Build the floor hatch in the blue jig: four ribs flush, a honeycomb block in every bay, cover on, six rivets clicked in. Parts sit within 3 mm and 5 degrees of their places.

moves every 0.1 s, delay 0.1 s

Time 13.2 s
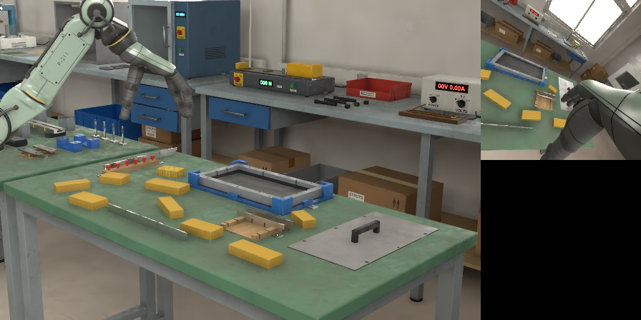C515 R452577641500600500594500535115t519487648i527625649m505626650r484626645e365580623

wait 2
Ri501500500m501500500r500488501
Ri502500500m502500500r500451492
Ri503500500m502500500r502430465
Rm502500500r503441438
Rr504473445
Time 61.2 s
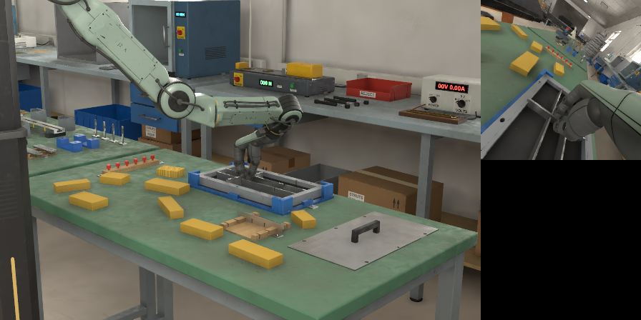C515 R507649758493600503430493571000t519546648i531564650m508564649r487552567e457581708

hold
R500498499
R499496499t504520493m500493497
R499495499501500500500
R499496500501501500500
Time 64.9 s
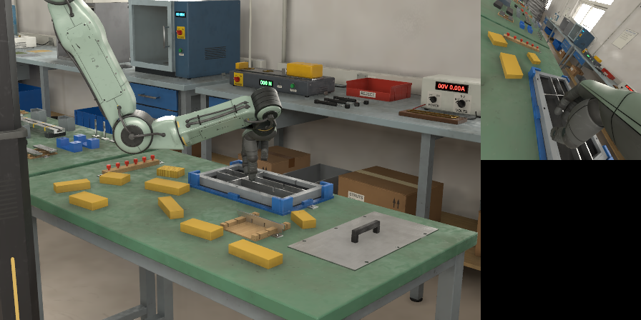C515 R510635717499600509498491600026t520533649i531579650m509579650r487548580e434598684

R505500448500527499500
R505501448499527499500
R504501448499528500500
R504500448499527500500
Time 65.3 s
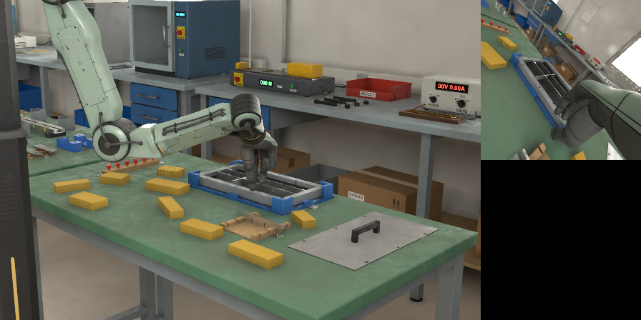C515 R512635694503599510538490592026t520533649i531579650m509579650r487548580e423602677

R504506452499525499500
R504514458499522499500
R503518471499515500500
R502519487499507500500
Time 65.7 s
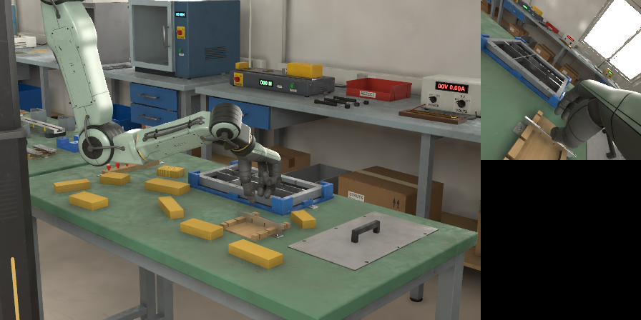C515 R513638674507599508568489573026t520533649i531579650m509579650r487548580e415604675

R501516497
R500510500
R500505501
hold
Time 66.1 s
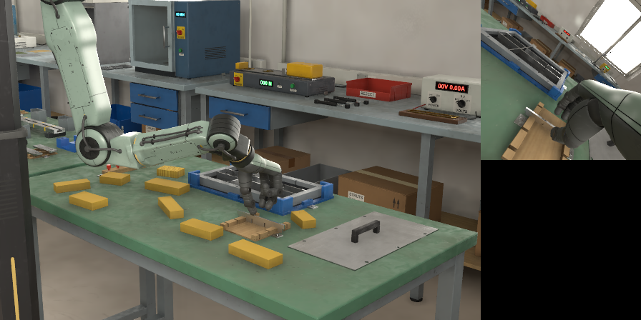C515 R514644673507599507570490571026t520533649i531579650m509579650r487548580e414604675

hold
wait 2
R500506500t500502500i500497500m499498500
R499511500t500505500i500494500m499495500
R499514500t500505500m500495500
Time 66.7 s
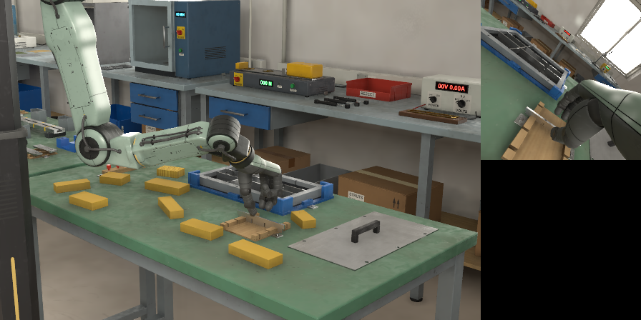C515 R514645673507600507570490571025t520534649i531578650m508578650r487548580e413604675

R500514500t500505500i500494500m500495500
R500511500t500504500i500494500m500495500
R500507500t500504500i500494500m500495500
R500503500t500505500i500494500m500495500
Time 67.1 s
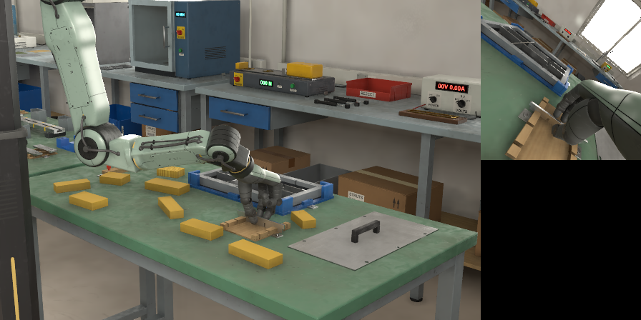C515 R513651673507600507570490571012t520540649i531571650m508572650r487548580e413604675

Rt500505500i500494500m500495500
Rt500505500i500495500m500495500
Rt499505500i499499499m500495500
Rt500504499i499495498m500498499
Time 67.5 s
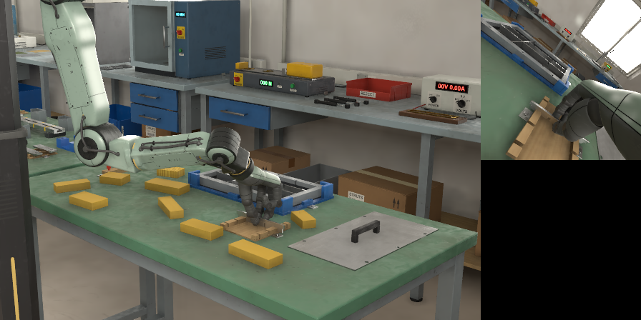C515 R514652673507599507570490571002t520545649i532565651m508566650r487548580e413604675

Rt501511496i498492497m500496497r500501497
Rt502517493i498489496m499493495r500500496
Rt502518493i497488496m499492496
R500500500t502519493i497488496m499491496r500500497
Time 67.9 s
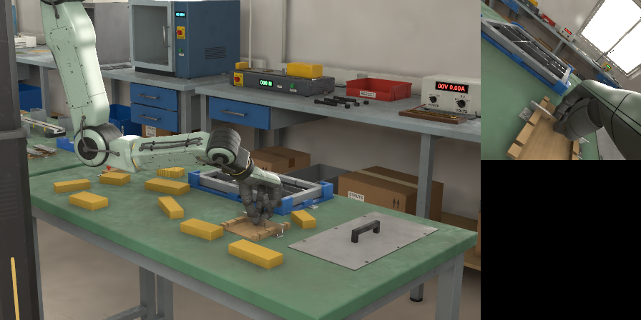C515 R514652673507600507570490571000t520546649i531564651m508565650r487549577e413605676

Rt502518493r500500497
R500498500r500500497
R500495500r500501497
R500485500r500501497
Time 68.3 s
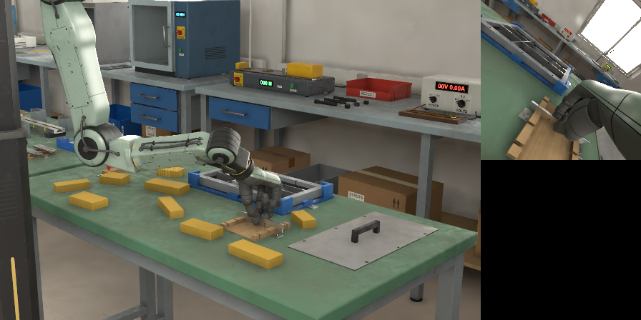C515 R514651673507599507570490571000t520546648i531564651m508564650r487549573e413604675

R500474501500501500500
R501461506500504500500t502519493r500501497
R503454513500509500500
R506467525500518500500
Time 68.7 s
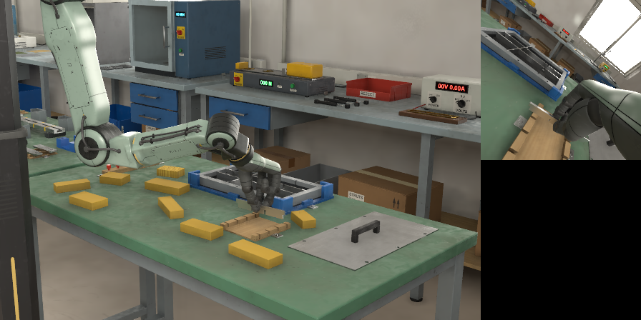C515 R514640674507599507572490569000t520546648i531563651m508564650r487550570e413604676

R509487535500525500500m499492496r500501498
R509498538500526500500
R509500536500525500500
R508500534500524500500
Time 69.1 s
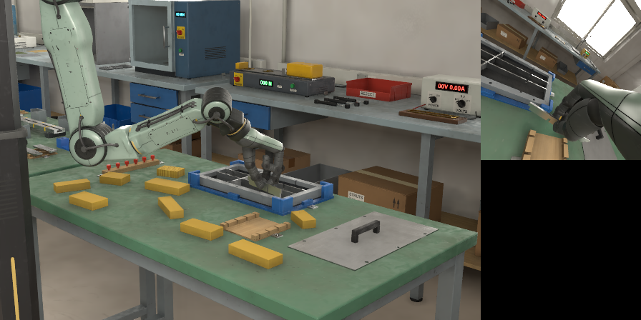C515 R517632687508600504590491542000t519546648i531563651m508564650r487551567e407606681

R508500533500524500500
R508500532500523500500
R509500533500523500500
R509501533500524500500
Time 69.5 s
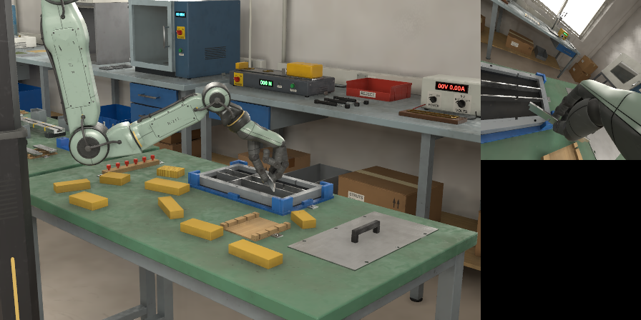C515 R521632701508600500599492507000t519546648i531563651m508564650r487551567e406606685

R509500534500525500500
R509500535500525500500
R510500536500526500500
R510500538500528500500
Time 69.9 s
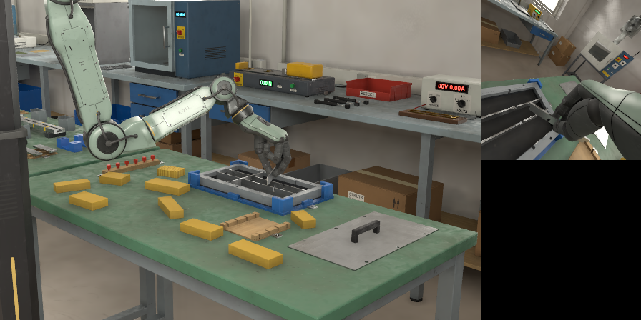C515 R525632716508600497595492470000t519546648i531563651m508564650r487551567e415604692

R510504538501527500500
R510510535501525500500
R507515524500518501500
R503518511500508501500
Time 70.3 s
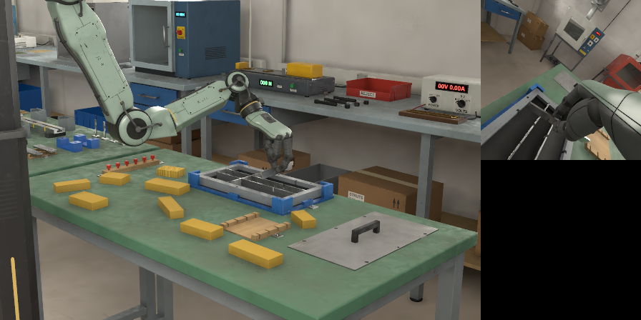C515 R530634732506600495575492435000t519546648i531563651m508564650r487551567e429597706

R500516502
R499511499
R499506499
R500503500
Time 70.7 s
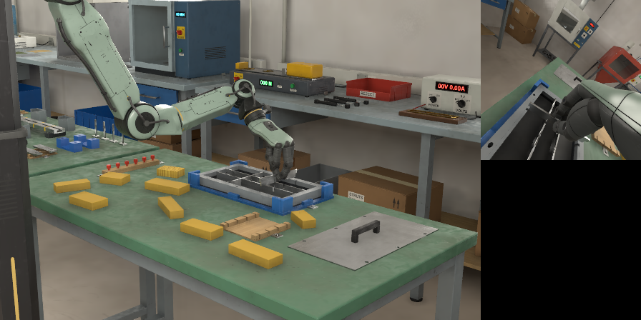C515 R530641735505600494571492430000t519546648i531563651m508564650r487551567e432596709

hold
hold
hold
hold
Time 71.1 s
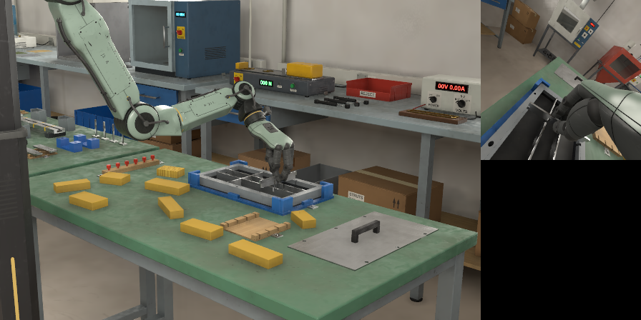C515 R530642735505600494571493430000t519546648i531563651m508564650r487551567e432596709

hold
R500501500500500499500
R499503499502501498500
R498504498503501497500
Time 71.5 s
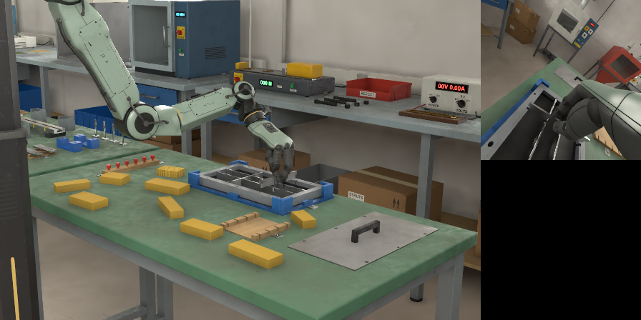C515 R530642735506600494571492430000t519546648i531563651m508564650r487551567e431596709

R498504497502501497500
R499505498
R500506500501500499500
R500506500
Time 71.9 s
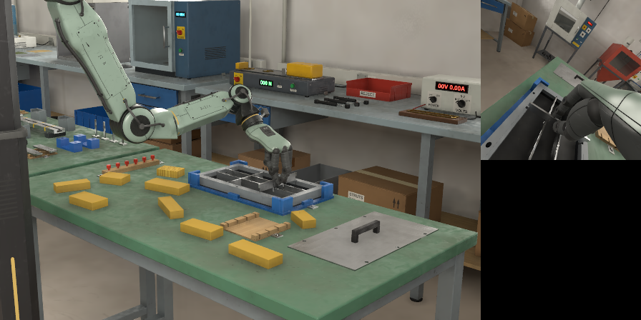C515 R530644734509600497569492428000t519546648i531563651m508564650r487551567e429597707

R499506499
R500505500
R500505500
R500506500
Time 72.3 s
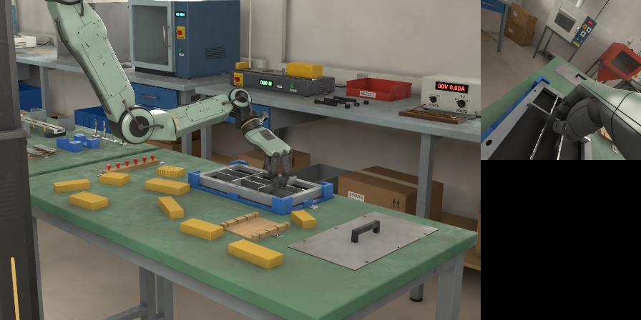C515 R530646734510600498569492428000t519546648i531563651m508564649r487551567e429598706

R500506500
R499506500
R499506499
R499506499
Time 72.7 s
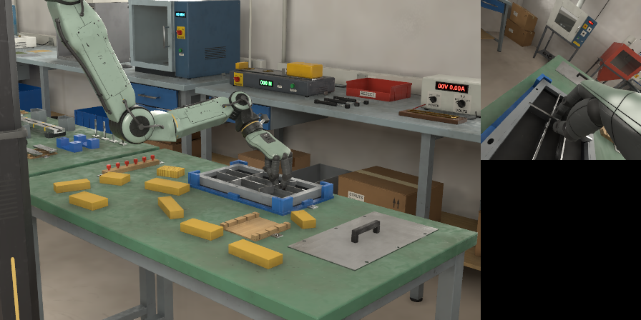C515 R530649734510600498569492428000t519546648i531563651m508564649r487551567e429597707

hold
hold
hold
hold
R499499499501501500500
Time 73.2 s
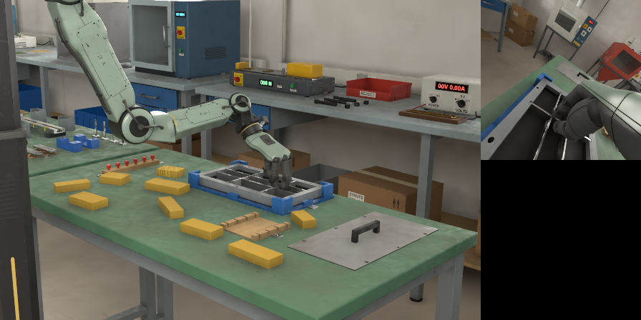C515 R530650734510600498569492429000t520546648i531563651m508564649r487551567e429597706

hold
R499501499501500499500
R499502499
hold
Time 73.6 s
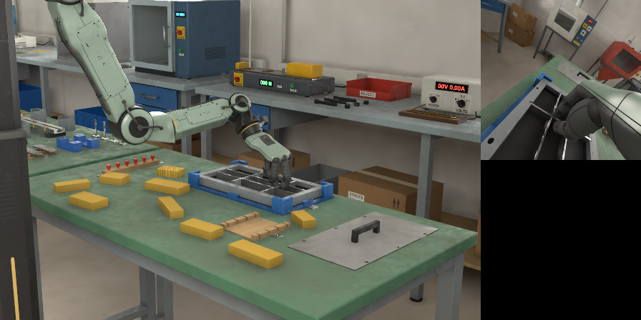C515 R530650734511599499569492428000t520546648i531563651m508564650r487551567e428598706

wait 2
Rt502512496i498493497m500496498
R499501499t500502500i500499500m500499500
R499500499t500499500i500501500m500501500
hold
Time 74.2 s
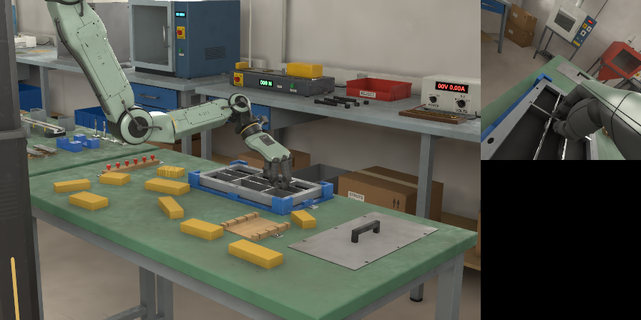C515 R530650734511599499569492428000t519545649i531564651m508565650r487551567e428598706

R500499499t500500499i500501499m500501499
R500495499t500499500i500501500m500502500
R500484499t500496500i500504500m500505500
R500473497500499500500t500492500i499510500m499509500r500498505
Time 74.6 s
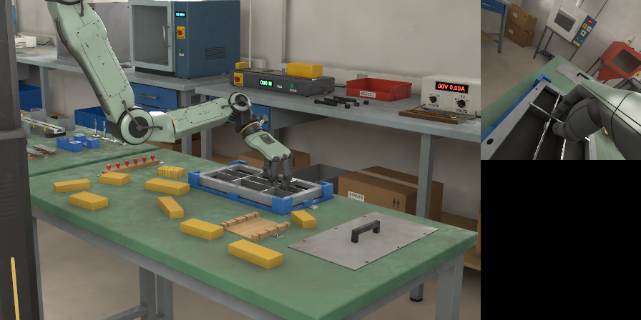C515 R530648734511599499569492428004t519543649i531566651m508567650r487551567e428598706

R503468486500492501500t500490500i499512499m500512500r500498506
R507469473500484502500t500489500i500512499m500511500r500500508
R510481462500478502500t500489500i500511500m500510500r500499507
R512494456500475502500t500489500i500511500m500509500r500499506
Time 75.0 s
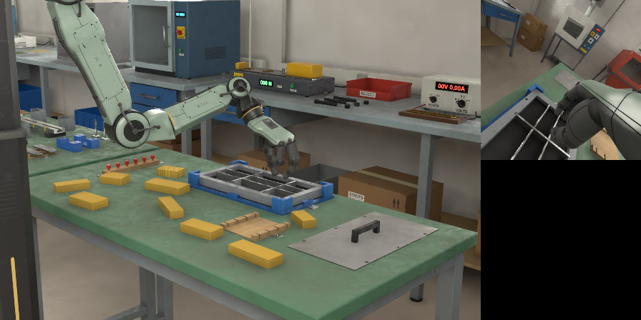C515 R532635726509600501580494441029t519532649i531579650m508580650r487550574e427599702

R512500455499475502500t500489500i500511500m500510500
R511500458499475502500t500489500i500510500m500510500r500500502
R510500459499476501500t500494500
R511500460499477501500m500504500
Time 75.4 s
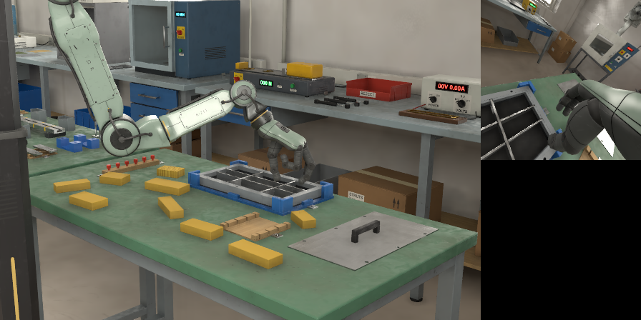C515 R537635707504600503597497475055t519518649i531593650m508592650r487549579e423602691

R511500460498477501500
R511500460498476501500
R510503461498477501500
R509510463498478501500
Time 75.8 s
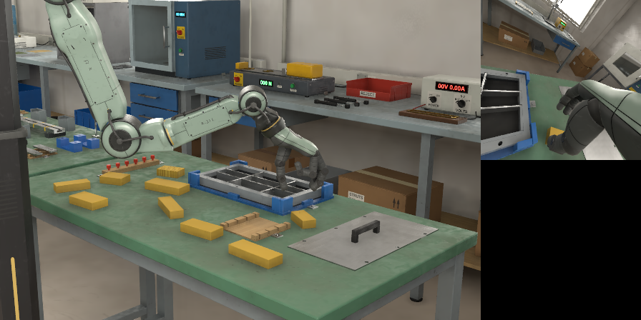C515 R541635689501600502599498511058t519517649i531594650m508595650r487549580e427601683

R507517470499482501500
R504519483499490500500
R501518495
R500512500
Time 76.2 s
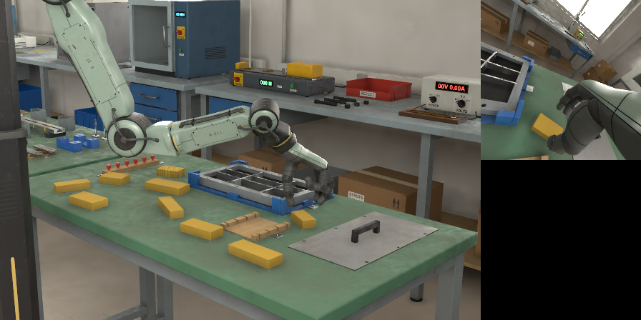C515 R544642679500600500595500532058t519517649i531594650m508595650r487549580e433599677

R500506501
hold
hold
R500500500
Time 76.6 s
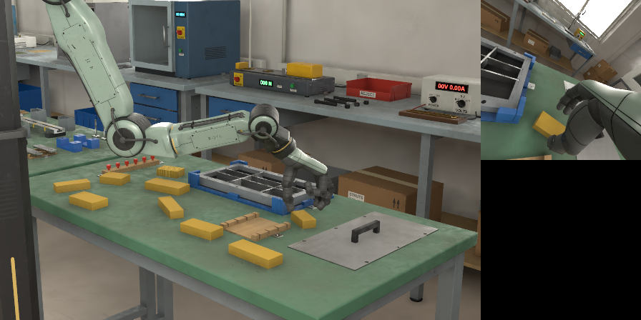C515 R544645679500600500595500532058t519517649i531594650m508595650r487549580e432599677

hold
hold
R499505501t500504500i500498500m500498500
R499511501500500501500t500507500i500494500m500494500
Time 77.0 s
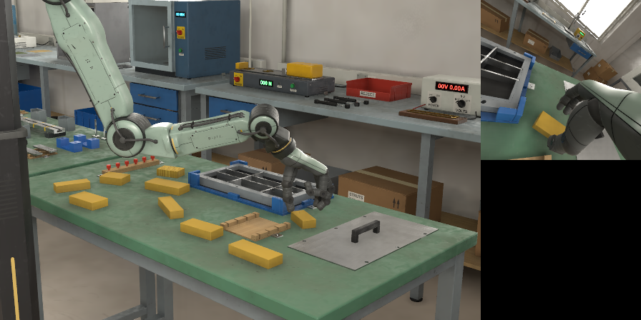C515 R544645679501600500595499532058t519517649i531594650m508595650r487549580e432599677

R500514501t500510500i500491500m500491500
R500513500t500511500i500489500m500490500
R500511500t501500500i500499500m501500500
R500507500t501504499i500498499m500498499r500500499
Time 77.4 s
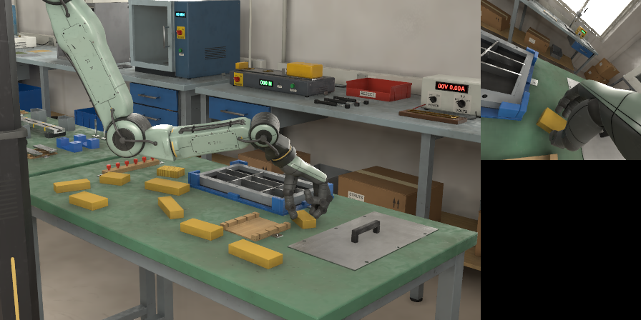C515 R543651679500600500595501532037t519528649i531584650m508585650r487549580e432599677

R499504500t501510498i499495499m500495499r500500496
Rt501517496i499491498m499491498
R500500500r500500496
Rt501514497i499492499m500493498r500500497
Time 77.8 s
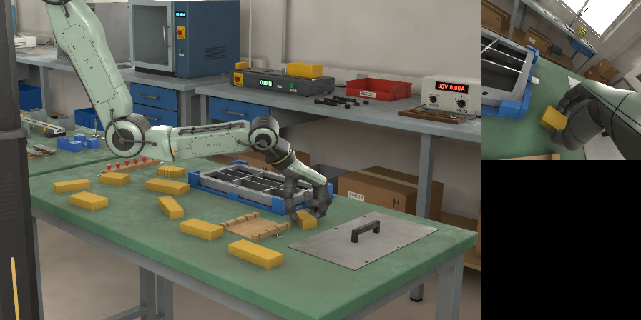C515 R543652679500600500595500532033t520531648i530583649m508583649r487549576e431599677

Rr500500497
Rr500501497
R500498500r500501497
R500495500
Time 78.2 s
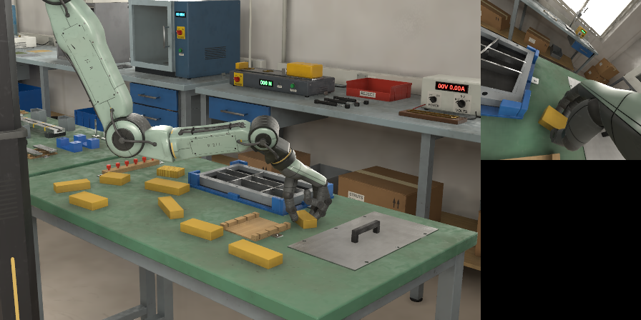C515 R543652679500600500595500532033t520530648i530583650m508583649r487549572e431599677

R500487500r500501497
R500478501
R499465505500499500500
R498457513500497500500r500501498
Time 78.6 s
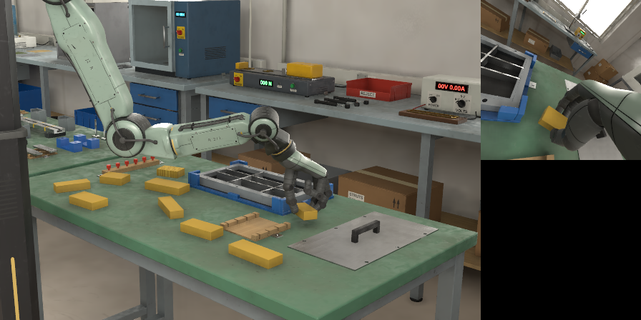C515 R543645679500600500595500532033t520530648i530583650m508583649r487551569e432599677

R497465530500492500500
R495480546500487501500
R493492555500485501500
R493497557501484500500
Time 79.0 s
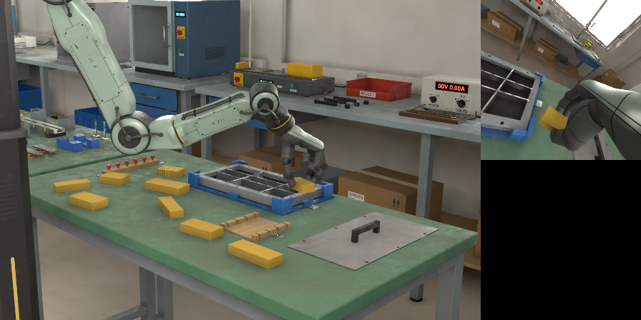C515 R542632694500600499589500545033t520530648i530583650m508583649r487551567e434598680

R492500557501484500500
R492502555501484501500
R494508550501486500500
R496515541501489500500
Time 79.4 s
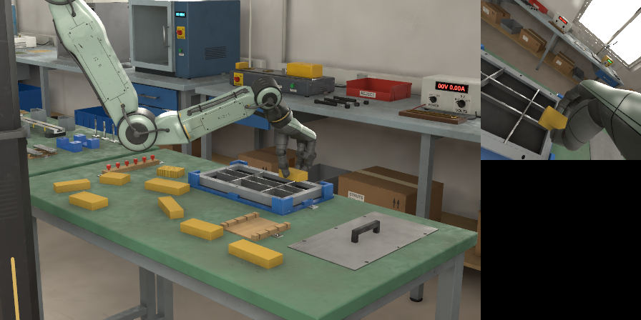C515 R538632719500600500576501565033t520530648i530583650m508583649r487551567e436597687

R497519523501494500500
R499518507501498500500
R499514500
R500508499
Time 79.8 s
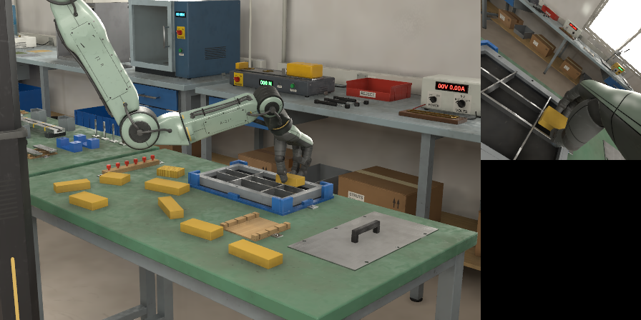C515 R538640728499600500571501571033t520530648i530583650m508583649r487551567e436597690

R500504500
R500503500
hold
hold
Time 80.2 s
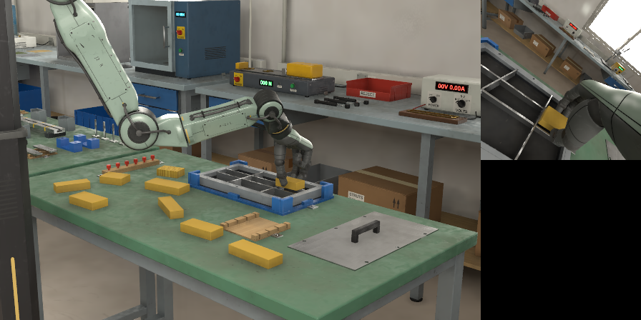C515 R538642728500600500571500571033t520530648i530583650m508583649r487551567e436597690

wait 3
R500501500
R500502499
R500504499
R500505500
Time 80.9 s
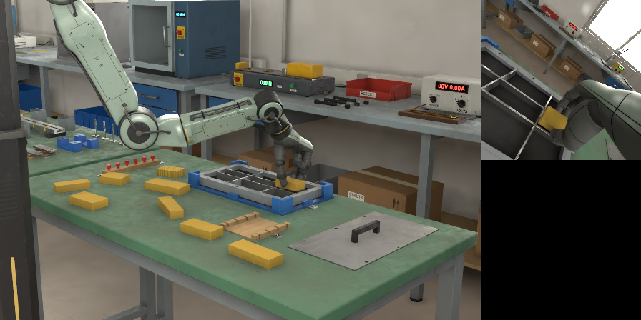C515 R538642727500600500571500571033t520530648i530583650m508583649r487551567e436597689

R500506500
R500505500
R500504500
hold
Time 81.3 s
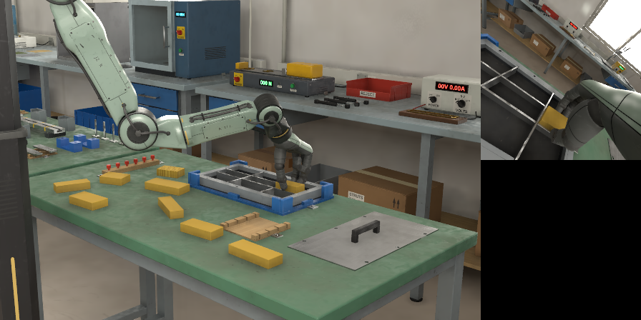C515 R538645727499600500571500571033t520530648i530583650m508583649r487551567e435597689

R500501500
hold
R500500500499501500500
hold
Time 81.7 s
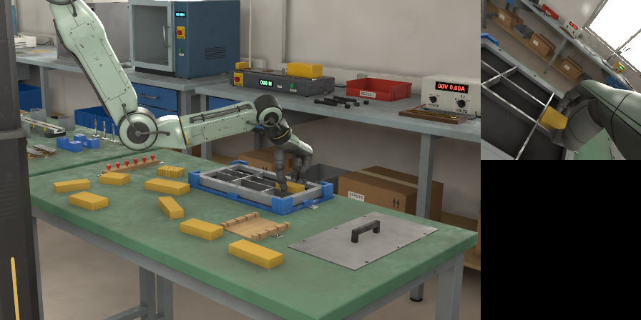C515 R538645727500600500571500570033t520530648i530583650m508583649r487551567e435597689

R500501500500500500500
hold
Rt501511498i500494499m500495499
R499500500t500504500i500498500m500498500
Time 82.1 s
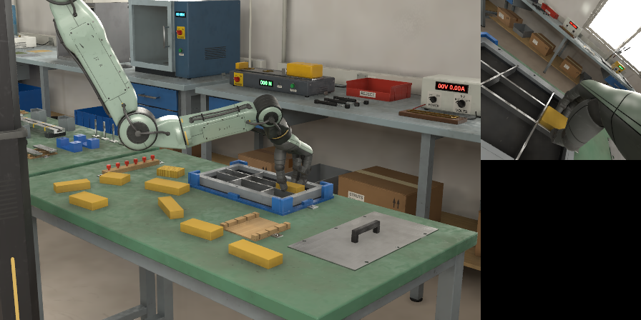C515 R538645727500600500571500570033t520530648i530583650m508583649r487551567e435597689

R499499500t500499500i500501500m500501500
R500498500
R500498500t500499500i500501500
R500497500i500501500m500501500
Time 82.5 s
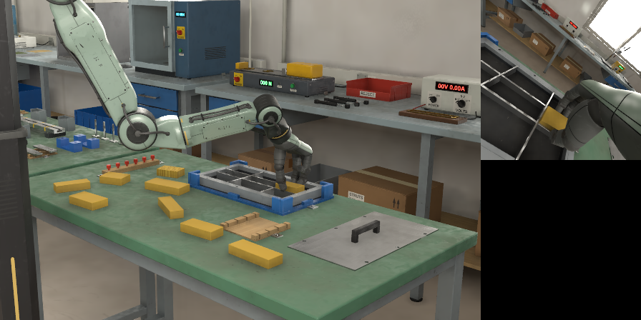C515 R537645727500600500571500570037t520528648i530584650m508585649r487551567e435598689

R500494500t500497500i500503500m500503500
R499485498t500493500i500507500m500507500r500499504
R495476494t500490500i500510500m500510500r500499506
R482478480500499500500t500489500i500511500m500511500r500499507
